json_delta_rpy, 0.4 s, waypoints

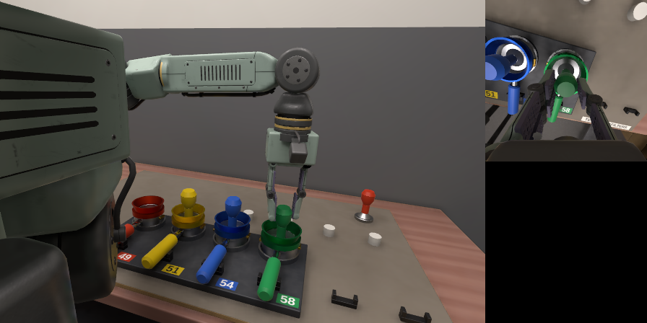R 538 -176 121, 0 0 -100, 27 -96 0, 32. Base. Camera 78 -225 336, 92 27 -27, 30 -95 6

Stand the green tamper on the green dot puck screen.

{"arm": {"position": {"x": 0.0, "y": 0.0, "z": -1.1}, "rotation": {"roll": 0.0, "pitch": 0.0, "yaw": -0.1}, "grip": 0.35}, "base": {"forward": -0.2, "left": 0.0, "turn_left": 0.0}}
